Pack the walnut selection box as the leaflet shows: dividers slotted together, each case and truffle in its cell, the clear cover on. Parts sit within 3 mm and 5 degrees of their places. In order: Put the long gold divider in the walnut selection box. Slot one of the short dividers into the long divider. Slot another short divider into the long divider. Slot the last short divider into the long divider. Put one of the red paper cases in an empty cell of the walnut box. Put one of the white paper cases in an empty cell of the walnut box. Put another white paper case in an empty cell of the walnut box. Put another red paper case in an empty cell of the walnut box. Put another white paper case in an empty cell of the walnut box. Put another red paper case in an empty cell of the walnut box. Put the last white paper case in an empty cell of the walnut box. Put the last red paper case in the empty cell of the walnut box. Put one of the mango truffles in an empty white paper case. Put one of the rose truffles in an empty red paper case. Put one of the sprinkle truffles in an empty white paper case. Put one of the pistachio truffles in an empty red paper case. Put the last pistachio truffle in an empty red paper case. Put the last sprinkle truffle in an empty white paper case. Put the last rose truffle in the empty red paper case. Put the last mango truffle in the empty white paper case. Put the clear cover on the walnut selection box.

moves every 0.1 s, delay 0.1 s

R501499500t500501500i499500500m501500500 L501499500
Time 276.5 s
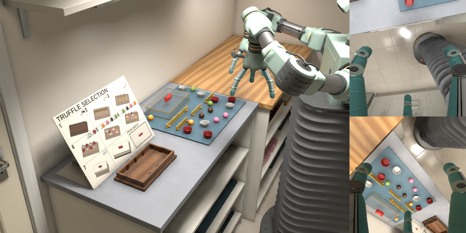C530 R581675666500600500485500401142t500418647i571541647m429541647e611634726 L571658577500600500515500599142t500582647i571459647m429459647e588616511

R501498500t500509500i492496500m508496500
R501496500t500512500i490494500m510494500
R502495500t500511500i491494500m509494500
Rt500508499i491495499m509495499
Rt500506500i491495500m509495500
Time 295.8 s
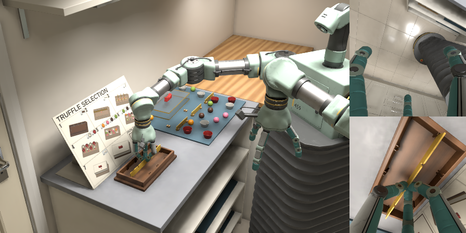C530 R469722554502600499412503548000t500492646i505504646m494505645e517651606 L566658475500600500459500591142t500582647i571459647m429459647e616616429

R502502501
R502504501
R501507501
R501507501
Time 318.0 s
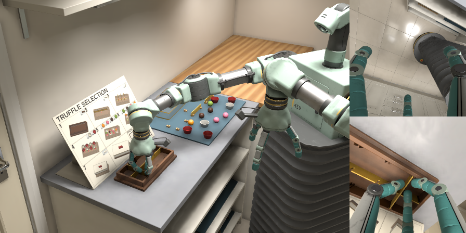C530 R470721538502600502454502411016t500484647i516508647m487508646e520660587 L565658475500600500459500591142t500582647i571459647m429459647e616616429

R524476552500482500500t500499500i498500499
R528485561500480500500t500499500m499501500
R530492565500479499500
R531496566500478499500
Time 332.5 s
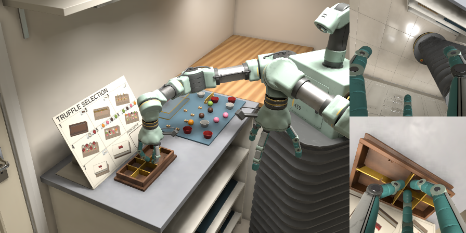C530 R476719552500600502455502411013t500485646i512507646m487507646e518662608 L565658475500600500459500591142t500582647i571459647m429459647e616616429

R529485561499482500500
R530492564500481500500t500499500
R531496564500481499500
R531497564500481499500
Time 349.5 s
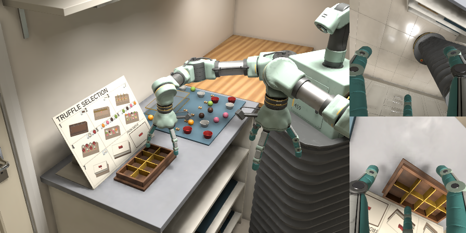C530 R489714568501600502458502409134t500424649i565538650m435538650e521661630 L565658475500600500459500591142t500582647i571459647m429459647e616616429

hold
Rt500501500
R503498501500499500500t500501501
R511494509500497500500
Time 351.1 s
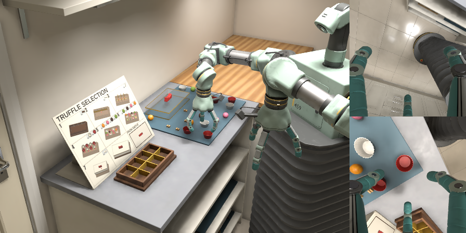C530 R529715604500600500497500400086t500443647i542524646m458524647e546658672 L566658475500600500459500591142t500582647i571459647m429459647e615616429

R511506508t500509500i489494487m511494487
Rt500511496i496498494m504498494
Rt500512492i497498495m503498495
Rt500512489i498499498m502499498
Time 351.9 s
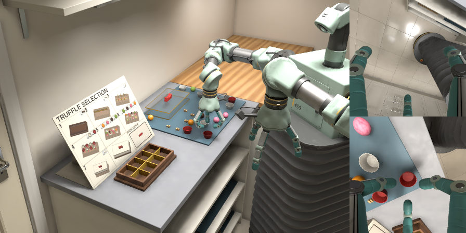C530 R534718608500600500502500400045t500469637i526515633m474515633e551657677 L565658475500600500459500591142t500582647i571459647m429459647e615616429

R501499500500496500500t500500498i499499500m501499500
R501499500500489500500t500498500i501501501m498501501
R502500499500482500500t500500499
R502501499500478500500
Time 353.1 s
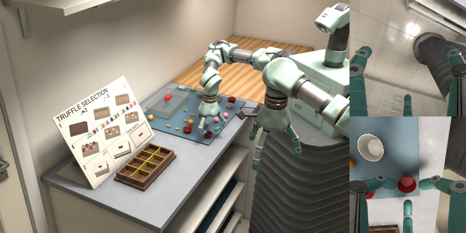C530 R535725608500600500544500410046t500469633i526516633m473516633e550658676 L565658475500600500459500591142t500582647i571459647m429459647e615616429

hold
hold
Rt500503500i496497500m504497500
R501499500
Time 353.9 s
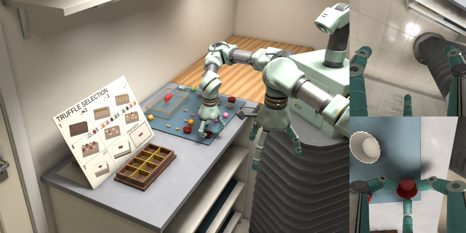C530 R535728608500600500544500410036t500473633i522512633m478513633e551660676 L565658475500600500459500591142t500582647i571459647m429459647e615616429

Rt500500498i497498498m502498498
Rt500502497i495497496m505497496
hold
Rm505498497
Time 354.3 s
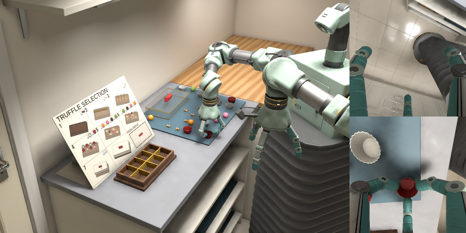C530 R535728608500600500544500410034t500474633i521512633m478512633e551660676 L565658475500600500459500591142t500582647i571459647m429459647e615616429

Ri496498498
Rm505498498
hold
R501493500
R501485500
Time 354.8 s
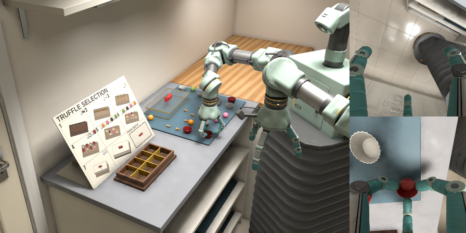C530 R535728608500600500544500410034t500474632i521512632m478512633e551660676 L565658475500600500459500591142t500582647i571459647m429459647e615616429

R501475500
R502468500
R502473499
hold
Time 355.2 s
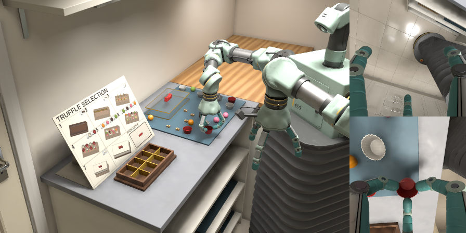C530 R535721608500600500544500410034t500474632i521512632m478512633e551657676 L565658475500600500459500591142t500582647i571459647m429459647e615616429

hold
hold
hold
R489492494500501500500
R476487486500502500500
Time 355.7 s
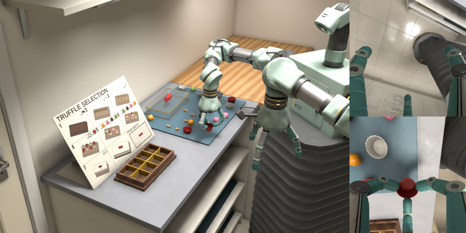C530 R535718608500600500544500410034t500474632i521512632m478512633e550656676 L565658475500600500459500591142t500582647i571459647m429459647e615616429

R458485477500503501500i496496498e470504471
R447487471500504500500e464505463
R440490467500505500500e462504458
R438493465500505500500
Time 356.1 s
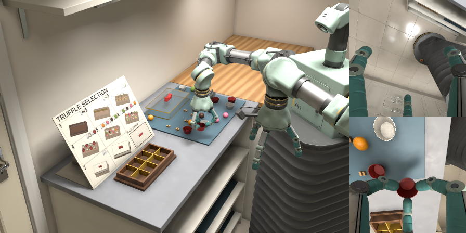C530 R523715602500600500542500409034t500474632i521512632m479512633e543657670 L565658475500600500459500591142t500582647i571459647m429459647e615616429

R438495465500505501500
R437496465500505501500
R437497466500505501500
R437499466500505501500
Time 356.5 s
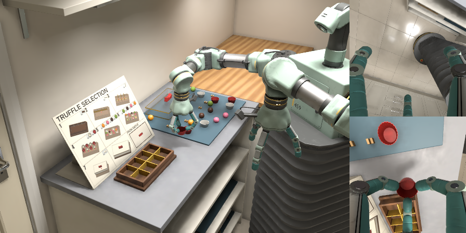C530 R502713591501600500536499407034t500474632i521512633m479512633e531659654 L565658475500600500459500591142t500582647i571459647m429459647e615616429

R438503466500505501500
R442509468500505501500
R457520476500504501500
R474528485500503502500
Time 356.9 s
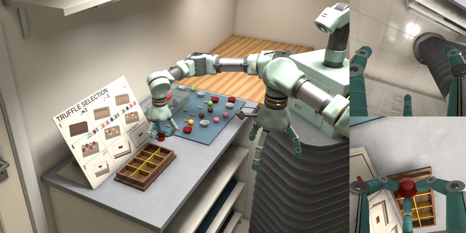C530 R481714579501600500531499405034t500474632i521512633m479512633e522659636 L565658475500600500459500591142t500582647i571459647m429459647e615616429

R489531494
R497526499
R500516500
hold
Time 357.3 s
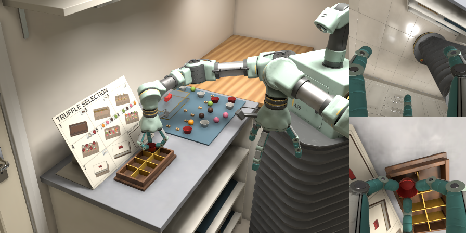C530 R474724575500600500529500404034t500474632i521512633m479512633e521663629 L565658475500600500459500591142t500582647i571459647m429459647e616616429

R501502500
hold
hold
hold
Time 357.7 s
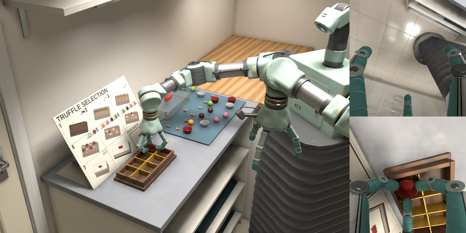C530 R474726575500600500528500404034t500474632i521512633m479512633e521665628 L565658475500600500459500591142t500582647i571459647m429459647e616616429

R501499501
R501500500t500502500i497498498m504499498
Rt500501500i499499499m501500499
Rt500499500i501500500m499500500
R501499500t500498499i502501500m498501500
Rt500497499i502502500
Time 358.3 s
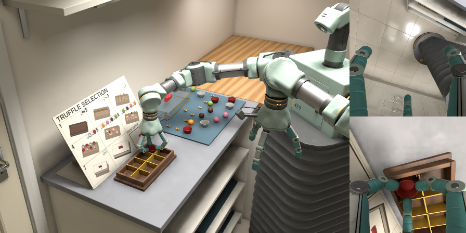C530 R474726575500600500528500404034t500473633i522511632m479512632e521665628 L565658475500600500459500591142t500582647i571459647m429459647e616616429

Rt500499500
Rm498501500
Ri502501501m498501501
hold
Rm498501501
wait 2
R503486503
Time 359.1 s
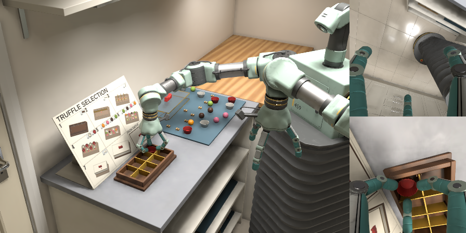C530 R474726575500600500528500404038t500472632i524513632m476513632e521665628 L566658475500600500459500591142t500582647i571459647m429459647e615616429

R508473507500499500500t500497500i504503501m496503501
R520468521500497500500
R534473535500495500500i502502500m498502500
R544483546500494500500
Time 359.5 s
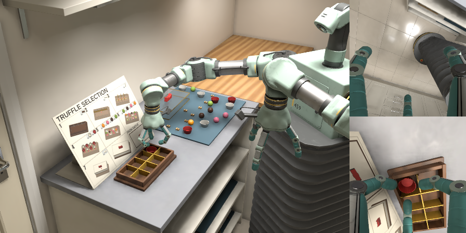C530 R477719579500600500530500405045t500469632i527515633m473515633e522661632 L565658475500600500459500591142t500582647i571459647m429459647e616616429

R549489551500494500500
R550494552500493499500
R550496552500493499500
R550497551500493499500
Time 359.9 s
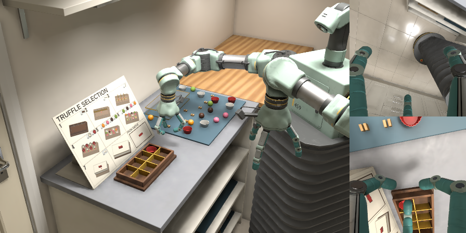C530 R492716595499600500537500407046t500469632i527516633m473516633e530659652 L566658475500600500459500591142t500582647i571459647m429459647e616616429

R550497551500494499500
R550497552501494500500
R550497552501494499500
R550497552500493500500
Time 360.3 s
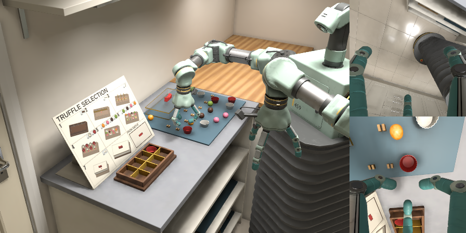C530 R508715613499600500544500410046t500469632i527516633m473516633e544656671 L565658475500600500459500591142t500582647i571459647m429459647e615616429

R550497551500493499500
R550498551500494499500
R550498551500494499500
R550498551500494500500e566468528
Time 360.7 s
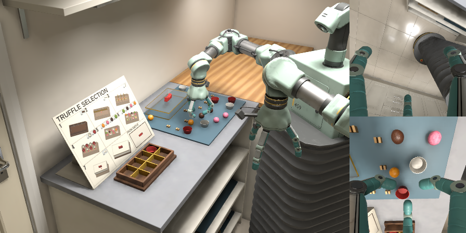C530 R525715630500600500550500414046t500469632i527516633m473516633e563648686 L565658475500600500459500591142t500582647i571459647m429459647e615616429

R550498551500493500500
R550499551500493500500
R550499551500494500500
R550499551500494500500
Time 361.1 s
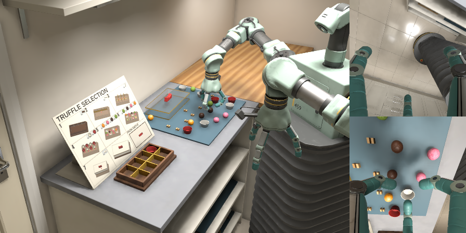C530 R541715647500600500557500418046t500469632i527516633m473516633e586636694 L565658475500600500459500591142t500582647i571459647m429459647e615616429

R550499551500494500500e569472500
R549500551500494500500e567476496
R547502548500494500500e561480493
R540506541501495500500
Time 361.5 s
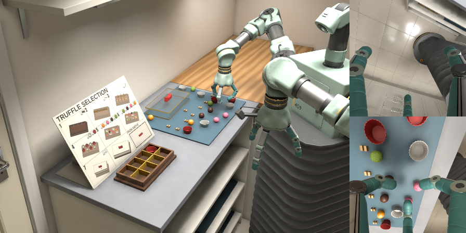C530 R557715664500600499563500422046t500469632i527516633m473516633e610626695 L565658475500600500459500591142t500582647i571459647m429459647e615616429

R532509532501496500500
R520508520
hold
R504501503500499500500
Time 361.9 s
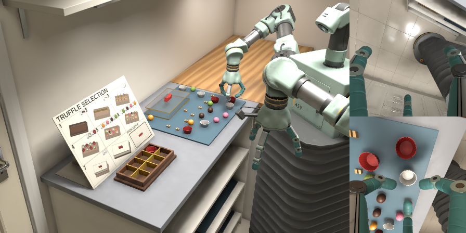C530 R566718675500600500566500425046t500469632i527516633m473516633e623622693 L566658475500600500459500591142t500582647i571459647m429459647e615616429

hold
hold
hold
R501504499500494500500
R501510499500489500500
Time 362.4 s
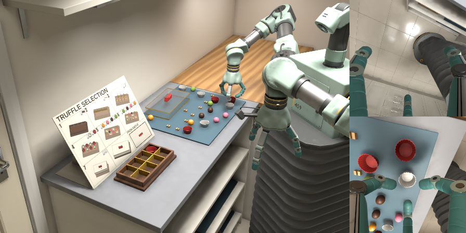C530 R567718675500600500566500425046t500469632i527516633m473516633e624622693 L565658475500600500459500591142t500582647i571459647m429459647e615616429

R501517499500486500500
R502521500500488500500
R502521500501491500500
R502518500
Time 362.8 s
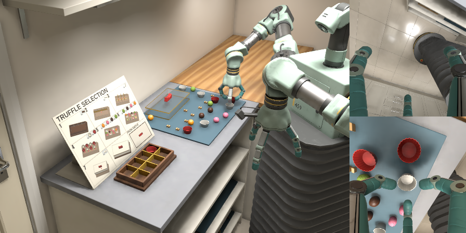C530 R567723675500600500575500434046t500469632i527516633m473516633e621623694 L565658475500600500459500591142t500582647i571459647m429459647e615616429

R501511500
hold
hold
Rt500503501i496498500m504498500
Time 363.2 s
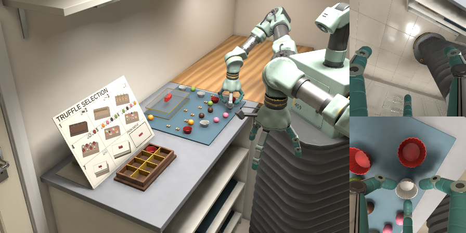C530 R567728675500600500578500438046t500469632i527516633m473516633e618625695 L565658475500600500459500591142t500582647i571459647m429459647e615616429

Ri496497500m505497500
Rt500503500i496497500
Rt500506500i495497500m505497500
Ri495498500m505497500
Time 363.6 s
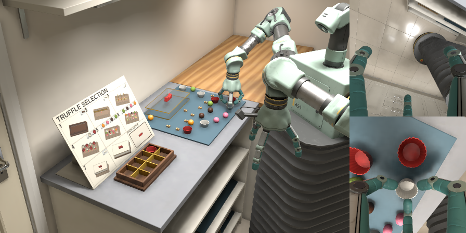C530 R567728675500600500578500438038t500472633i523513633m477513633e618625695 L565658475500600500459500591142t500582647i571459647m429459647e615616429

Rt500502500i495498500m502499500
R502499499t500501498i498498498m503498498
Rt500503497i495497496m505497496
hold
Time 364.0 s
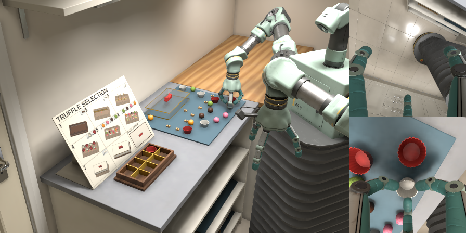C530 R567728675500600500578500438033t500474633i520512633m479512633e618625695 L565658475500600500459500591142t500582647i571459647m429459647e615616429

Ri496498498
Rt500503499
Rm504497498
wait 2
R501492500
R501485500
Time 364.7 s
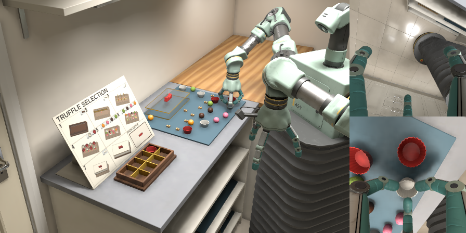C530 R567728675500600500578500438032t500474632i520511632m480512632e618625695 L565658475500600500459500591142t500582647i571459647m429459647e615616429

R501474500e512489496
R501469499
R501474499
hold
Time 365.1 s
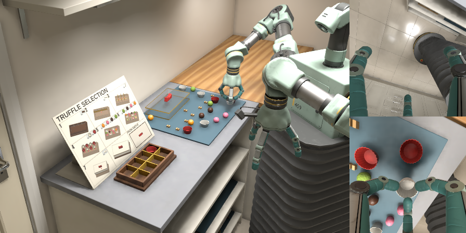C530 R567721675500600501578500438032t500474632i520511632m480512632e621622693 L565658475500600500459500591142t500582647i571459647m429459647e615616429

R501494500
hold
hold
hold
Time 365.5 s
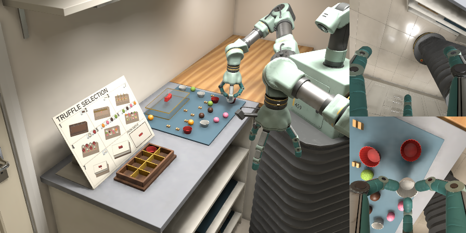C530 R567718675500600500578500438032t500474632i520511632m480512632e623620693 L565658475500600500459500591142t500582647i571459647m429459647e615616429

R494493490499502500500
R485488478499504500500
R474487463500506500500
R466489453500507500500
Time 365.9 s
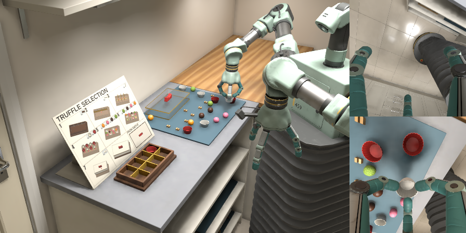C530 R564716671500600500576500435032t500474632i520511632m480512632e621621693 L566658475500600500459500591142t500582647i571459647m429459647e615616429

R461493447500508500500
R459494445500509500500
R459496444500509500500e430533501
R460496444500509501500e429537496
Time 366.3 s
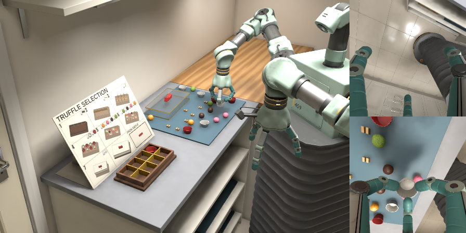C530 R551714654501600500570500429032t500474632i520511632m480512632e603626695 L565658475500600500459500591142t500582647i571459647m429459647e615616429

R460496444500509501500e428539490
R459496444500509501500m503497498
R459497444500509500500
R459497444499509500500
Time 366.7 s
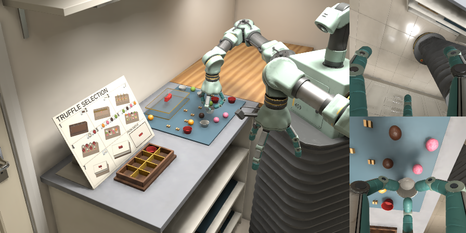C530 R537714636500600500562500422032t500474633i520511632m480512632e580638693 L565658475500600500459500591142t500582647i571459647m429459647e615616429

R459497444499509500500
R459497444500509501500
R459498443500509501500
R459498443500509501500e442524450
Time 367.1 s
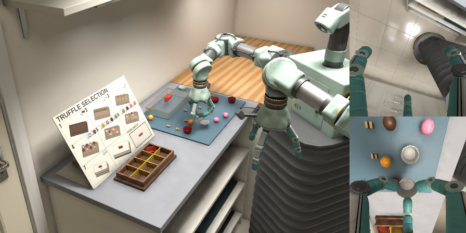C530 R523713618500600500554500416032t500474633i520511632m479512632e557651682 L565658475500600500459500591142t500582647i571459647m429459647e615616429

R459498444500509500500e446518446
R459498444500508500500e451514445
R460498444500508500500
R460499444500509501500
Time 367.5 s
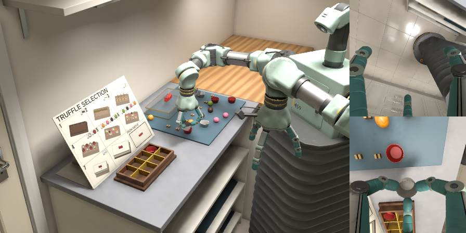C530 R509713599501600500545500411032t500474633i520511632m479512632e539658665 L565658475500600500459500591142t500582647i571459647m429459647e615616429

R459499444500509501500
R459500445500509501500
R460505447500509501500
R464511451500508501500t500503498i497497498m503497499
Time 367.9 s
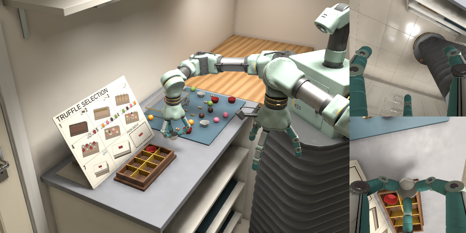C530 R495713580501600500536500407032t500474633i520511632m479512632e527661646 L565658475500600500459500591142t500582647i571459647m429459647e615616429

R474520464500506501500
R486527479500504501500
R495528492
R499525498
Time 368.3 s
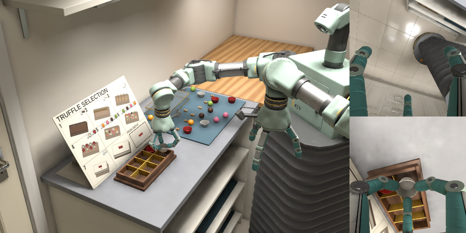C530 R486720569501600500529500404032t500474632i521511632m480511633e522664630 L565658475500600500459500591142t500582647i571459647m429459647e615616429

R500515500
hold
hold
hold
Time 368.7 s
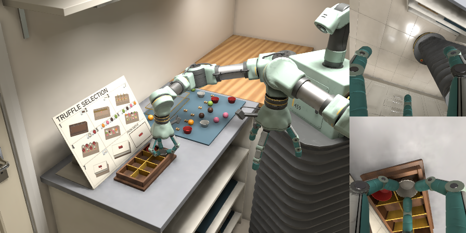C530 R486726569500600500529500404032t500474632i521511632m480511633e522668629 L566658475500600500459500591142t500582647i571459647m429459647e616616429

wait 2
R502499501
Ri498498499m502498499
R502500500t500501500i499499500m501499500
Rt500499500i501500500m499500500
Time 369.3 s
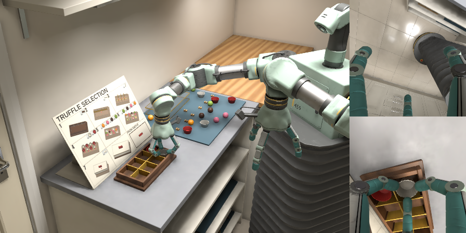C530 R486726569500600500529500404032t500474632i521511632m480511633e522668629 L565658475500600500459500591142t500582647i571459647m429459647e616616429

Rt500497500i502501500m498501500
R501499500t500497500i503502500m497502500
hold
hold
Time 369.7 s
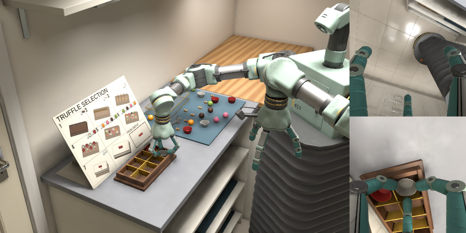C530 R486726569500600500529500404037t500471633i522512632m478512632e522668629 L566658475500600500459500591142t500582647i571459647m429459647e616616429

Rm498502501
hold
Ri501501500m498501501
Rm498501501
Ri501501500
Rm498501501
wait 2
R502486503i499500500
R504474509500499500500t500498500i503501500m494504501
R510468526500496500500i503502500m496503500
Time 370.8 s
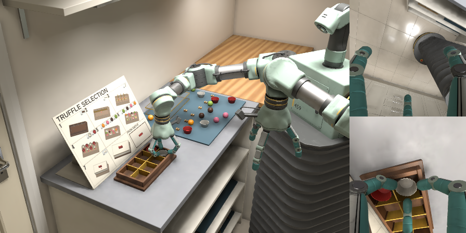C530 R486726569500600500529500404040t500471633i524513632m476513633e522668629 L565658475500600500459500591142t500582647i571459647m429459647e616616429

R516473544500494500500m498502500
R521482559500493500500
R523489565500492500500
R524494567500492500500
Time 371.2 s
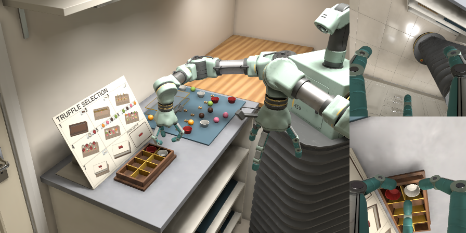C530 R490717580499600500534500406046t500469633i527515632m473516633e525662642 L566658475500600500459500591142t500582647i571459647m429459647e616616429

R524496567500492499500
R524497566500492499500
R524496566500492499500
R524497566500491500500
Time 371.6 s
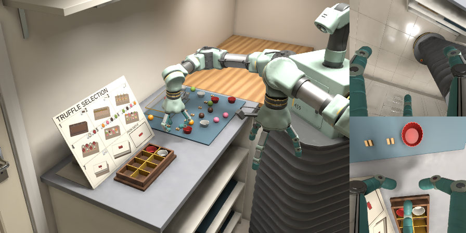C530 R497715602500600500542500409046t500469633i527515632m473516633e536659661 L565658475500600500459500591142t500582647i571459647m429459647e616616429

R524497567500491500500
R524497567501492500500
R524497566501492500500
R524497566500492500500
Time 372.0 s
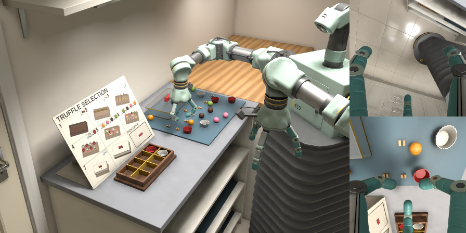C530 R505715625500600500551500414046t500469633i527515632m473516633e552653678 L565658475500600500459500591142t500582647i571459647m429459647e615616429

R524498566500492500500
R524498566500492500500
R524498566500492500500
R524498566500492500500
